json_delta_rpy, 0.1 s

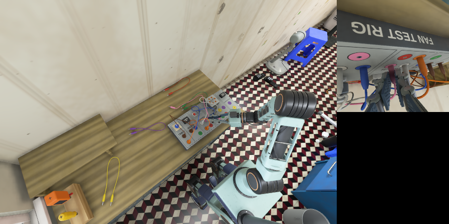R 416 -101 68, 64 58 -50, -67 74 -1, 11. Base. Camera 248 396 952, 36 -30 -88, -58 -81 4

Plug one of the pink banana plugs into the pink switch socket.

{"arm": {"position": {"x": -0.7, "y": -0.8, "z": -2.1}, "grip": 0.00}}
